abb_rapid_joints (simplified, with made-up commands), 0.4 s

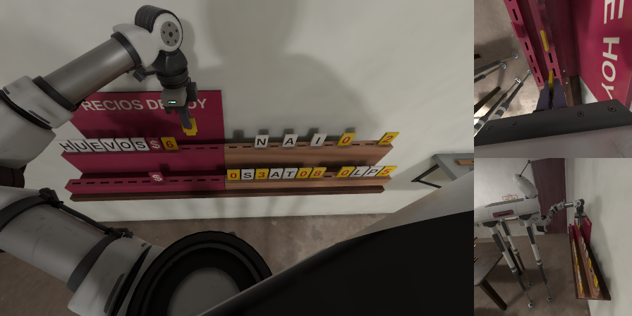R joints -53 105 71 112 68 101 47, 654 -51 1088, -1 -1 -100, 93 -37 -1, 5. Torso joints 644. Base. Head -23 52. Camera 239 -29 1428, 56 -24 -79, -39 -92 0
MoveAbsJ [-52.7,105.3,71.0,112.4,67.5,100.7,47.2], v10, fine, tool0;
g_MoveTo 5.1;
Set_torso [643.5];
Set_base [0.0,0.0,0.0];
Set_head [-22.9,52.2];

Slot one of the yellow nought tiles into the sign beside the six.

MoveAbsJ [-56.0,101.0,75.7,114.5,73.3,98.1,50.6], v150, fine, tool0;
g_MoveTo 0.1;
Set_base [-0.1,-0.1,0.0];
Set_head [-22.8,52.2];
